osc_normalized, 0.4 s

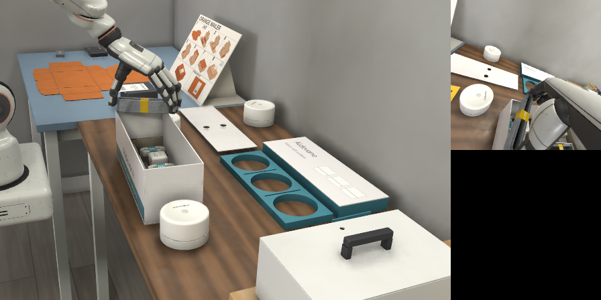R 470 165 168, 3 5 -100, 92 -40 1, 136, tips 21 -23 172, 30 156 174, 6 151 177, -17 147 173, -39 145 147. Base. Camera 119 -1203 655, 37 84 -41, 92 -38 5

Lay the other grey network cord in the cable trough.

[0.001, -0.002, 0.009, 0.000, 0.000, 0.000, -0.97, -0.001, 0.038, 0.009, 0.000, -0.020, 0.007, 0.000, -0.010, 0.004, 0.000, 0.000, 0.000, 0.000, 0.000, 0.000, 0.000, 0.000, 0.000]
